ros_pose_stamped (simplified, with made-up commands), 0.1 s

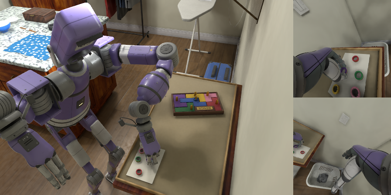R 378 -339 298, 0 0 -100, 100 0 0, 96, tips 15 -12 123, 21 106 124, 4 106 125, -13 107 122. L 485 -34 41, 0 0 -100, -87 49 0, 18, tips 14 -29 125, 24 -61 126, 6 -62 125, -10 -41 58. Base. Camera 818 -436 854, -47 58 -67, 81 59 -5
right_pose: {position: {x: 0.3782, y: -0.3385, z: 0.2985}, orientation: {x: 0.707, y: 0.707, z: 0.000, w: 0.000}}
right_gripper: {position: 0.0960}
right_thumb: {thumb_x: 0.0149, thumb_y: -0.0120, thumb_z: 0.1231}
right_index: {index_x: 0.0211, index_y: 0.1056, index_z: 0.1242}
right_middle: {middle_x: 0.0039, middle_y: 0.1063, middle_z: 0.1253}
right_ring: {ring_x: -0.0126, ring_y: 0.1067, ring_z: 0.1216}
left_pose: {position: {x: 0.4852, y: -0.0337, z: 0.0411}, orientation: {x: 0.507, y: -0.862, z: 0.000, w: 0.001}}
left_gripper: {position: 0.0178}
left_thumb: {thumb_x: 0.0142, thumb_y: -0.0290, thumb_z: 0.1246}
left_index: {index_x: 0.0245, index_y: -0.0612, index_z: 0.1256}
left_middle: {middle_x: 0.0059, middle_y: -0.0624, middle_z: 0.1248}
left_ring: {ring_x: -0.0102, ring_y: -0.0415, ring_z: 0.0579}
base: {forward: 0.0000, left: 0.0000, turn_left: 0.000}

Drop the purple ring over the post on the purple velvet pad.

right_pose: {position: {x: 0.3779, y: -0.3386, z: 0.2983}, orientation: {x: 0.707, y: 0.707, z: 0.000, w: 0.000}}
left_pose: {position: {x: 0.4824, y: -0.0212, z: 0.0743}, orientation: {x: 0.507, y: -0.862, z: 0.000, w: 0.000}}
left_gripper: {position: 0.0029}
left_thumb: {thumb_x: 0.0155, thumb_y: -0.0399, thumb_z: 0.1217}
left_index: {index_x: 0.0231, index_y: -0.0543, index_z: 0.1235}
left_middle: {middle_x: 0.0057, middle_y: -0.0590, middle_z: 0.1238}
left_ring: {ring_x: -0.0102, ring_y: -0.0420, ring_z: 0.0569}
base: {forward: -0.0002, left: 0.0001, turn_left: 0.000}
